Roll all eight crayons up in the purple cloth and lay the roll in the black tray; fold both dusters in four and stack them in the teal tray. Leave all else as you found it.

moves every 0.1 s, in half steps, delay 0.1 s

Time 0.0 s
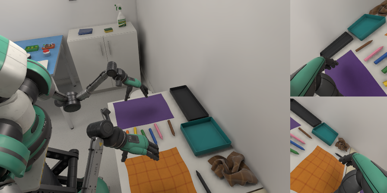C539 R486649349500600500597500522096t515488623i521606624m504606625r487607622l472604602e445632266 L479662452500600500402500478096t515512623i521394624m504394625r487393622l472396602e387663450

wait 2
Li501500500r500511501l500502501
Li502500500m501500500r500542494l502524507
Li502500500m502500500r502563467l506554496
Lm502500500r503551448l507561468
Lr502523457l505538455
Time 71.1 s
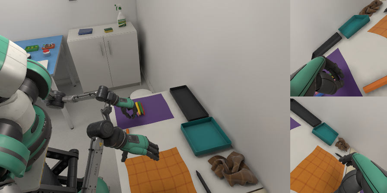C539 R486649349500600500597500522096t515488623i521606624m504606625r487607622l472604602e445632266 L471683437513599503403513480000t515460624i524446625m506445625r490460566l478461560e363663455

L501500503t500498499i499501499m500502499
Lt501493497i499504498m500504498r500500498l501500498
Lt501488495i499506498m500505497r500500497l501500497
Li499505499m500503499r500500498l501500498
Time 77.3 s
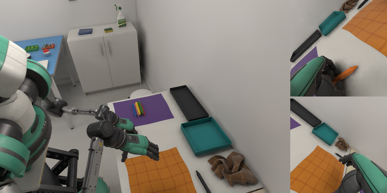C539 R486649349500600500597500522096t515488623i521606624m504606625r487607622l472604602e445632266 L467701412500600500401500486005t517468607i518440608m506456574r490460566l479461560e366668445

Lt500497499i500504499m500500497
Lt500497499m500500497r499500497l501499498
Lm500500497l500500498
Li501504499m500500497r500500497l500500498
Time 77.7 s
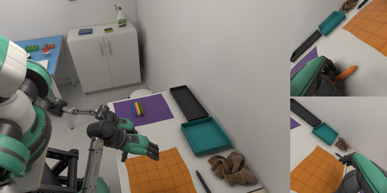C539 R486649349500600500597500522096t515488623i521606624m504606625r487607622l472604602e445632266 L467701412500600500401500486004t518468606i518441607m506456570r490460562l479460556e366668445

L500500500m500500497r500500497l500500498
L500494500
L500486500m500500497r500499498l500499498
L500480500
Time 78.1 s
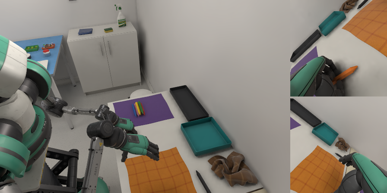C539 R486649349500600500597500522096t515488623i521606624m504606625r487607622l472604602e445632266 L466700412500600500401500486004t518468607i519441608m506456566r490460559l479460554e366668445

L500480500
L500480500m500499500r500499499l500499499
L502478501
L502476505
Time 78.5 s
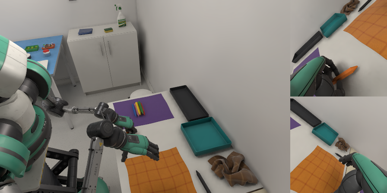C539 R486649349500600500597500522096t515488623i521606624m504606625r487607622l472604602e445632266 L466696412500600500401500486004t518468607i519441608m506456564r490459558l478459552e367668445

L502476510
L501474512
L502474510
L502484505
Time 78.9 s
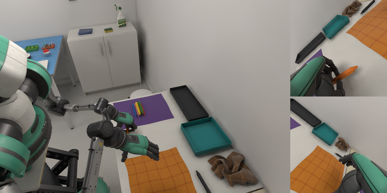C539 R486649349500600500597500522096t515488623i521606624m504606625r487607622l472604602e445632266 L467690414500600500401500486005t518468607i519441608m506455565r490458557l478459552e368668446

hold
hold
L503490517
L506482534
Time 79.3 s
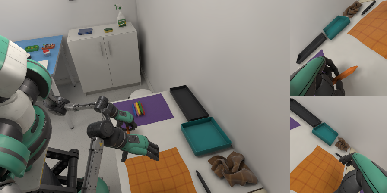C539 R486649349500600500597500522096t515488623i521606624m504606625r487607622l472604602e445632266 L467689415500600500401500486005t518468607i519441608m506455565r490458557l478459552e369668447

L506482543
L506484547
L507488552500498500500
L508494557500496500500
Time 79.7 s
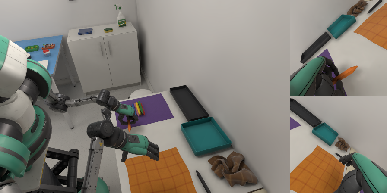C539 R486649349500600500597500522096t515488623i521606624m504606625r487607622l472604602e445632266 L469685425500600500401500486005t518468607i519441608m506455565r490458557l478459552e369665451

L509498564500494500500e496484527
L512498568
L512498568500496500500
L512500568500494500500
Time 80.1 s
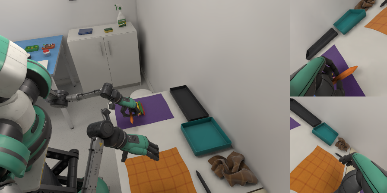C539 R486649349500600500597500522096t515488623i521606624m504606625r487607622l472604602e445633266 L471685437500600500401500483005t518468607i519441608m506455565r490458557l478459552e368662456

L510500569
L510500567503496499500
L510500562501494498500
L509502555500494500500
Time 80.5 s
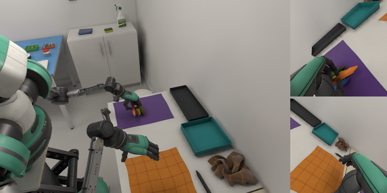C539 R486649349500600500597500522096t515488623i521606624m504606625r487607622l472604602e445633266 L473685452500600500402500480005t518468607i519441608m506455565r490458557l478459552e368659460

L505506540
L503510530
L501514521
L500516513
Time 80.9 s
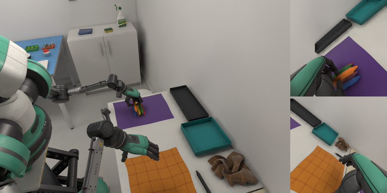C539 R486649349500600500597500522096t515488623i521606624m504606625r487607622l472604602e445633266 L475686461500600500403500477005t518468607i519441608m506455565r490458557l478459552e368658462

L499516511
L499514511
hold
hold
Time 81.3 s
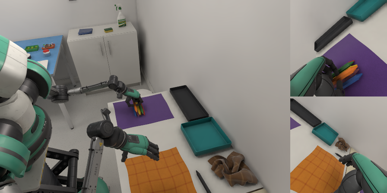C539 R486649349500600500597500522096t515488623i521606624m504606625r487607622l472604602e445633266 L475690464500600500403500477005t518468607i519441608m506455565r490458557l478459552e367658462

L500498500
hold
L500500500501500498500
L500502500502500490500
L498506499504500482500
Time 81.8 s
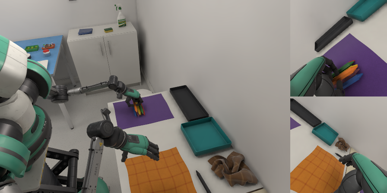C539 R486649349500600500597500522096t515488623i521606624m504606625r487607622l472604602e445633266 L475690465502600500403502477005t518468607i519441608m506455565r490458557l478459552e367658462

L498508499506500478500
L497508501506500478500
L498510499506500478500
L500510500506500478500
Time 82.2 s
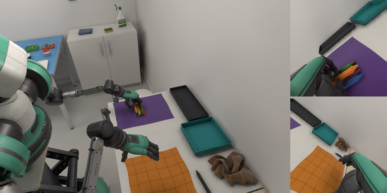C539 R486649349500600500597500522096t515488623i521606624m504606625r487607622l472604602e445633266 L475692465517598504404518477005t518468607i519441608m506455565r490458557l478459552e360660459

L500506500502500486500
L500506500
L500506500
L500506500
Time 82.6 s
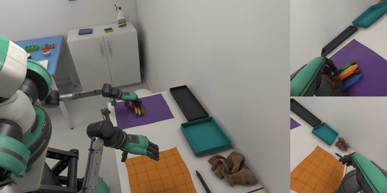C539 R486649349500600500597500522096t515488623i521606624m504606625r487607622l472604602e445633266 L476693465525597506406526478005t518468607i519441608m506455565r490458557l478459552e356661456

hold
hold
hold
Lt500499500i500502499
Lt500501500i500501500
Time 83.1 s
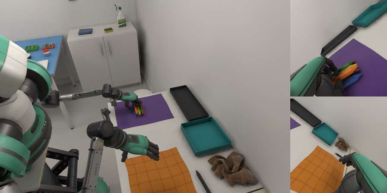C539 R486649349500600500597500522096t515488623i521606624m504606625r487607622l472604602e445633266 L476694465525597506406526478005t518468607i519441608m506455565r490458557l478459552e356661456

Li500499500
Lt500502499i500498500
Lt500502500i500497500
Lt500503500i500497500
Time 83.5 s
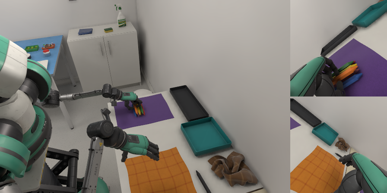C539 R486649349500600500597500522096t515488623i521606624m504606625r487607622l472604602e445633266 L476694465525597506406526478007t518469607i518439608m506455565r490458557l478459552e356661456

Li500496500m500501503r500500502l500500502
Li499497500m500501505r500500504l500500503
Lm500501507r500501503l501502505
Lm500500506l500501503
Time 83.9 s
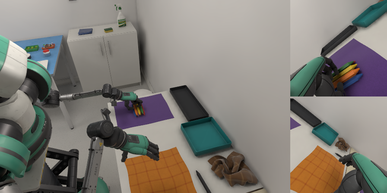C539 R486649349500600500597500522096t515488623i521606624m504606625r487607622l472604602e445633266 L476694465525597506406526478011t518472607i518435608m506456567r490458559l478459554e356661456

Lm500500504r500500502
Lr500500502l500500502
Lm500500501
Lr500500502
Lr500500502l500500501
L500492500
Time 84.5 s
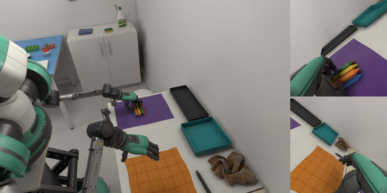C539 R486649349500600500597500522096t515488623i521606624m504606625r487607622l472604602e445633266 L476694465525597506406526478012t518472607i517434608m506456574r490459563l478460558e356661456

L500478500r500500502
L500468500r500501501l501501501
L500466500r500501501
L500474500
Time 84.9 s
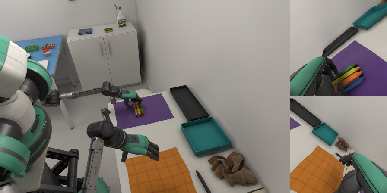C539 R486649349500600500597500522096t515488623i521606624m504606625r487607622l472604602e445633266 L476689465525597506406526478012t518472607i517434608m506456574r490460566l479461559e356660457

hold
L500498500
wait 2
Rm500499500
Ri498500500m500485500r500492501l500499501
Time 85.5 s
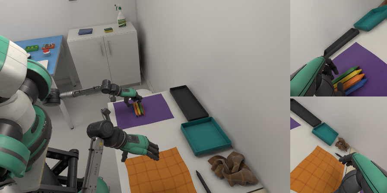C539 R486649349500600500597500522096t515488623i521606624m504606625r487607622l472604602e445633266 L476687465525597506406526478012t518472607i517434608m506456574r490460566l479461560e356660458

Ri496500500m500453485r500462496l502480507
Ri495500500m501445465r502437471l505448498
Rm502459453r502447450l507438471
Ri498500500m502483465r502475452l505459452
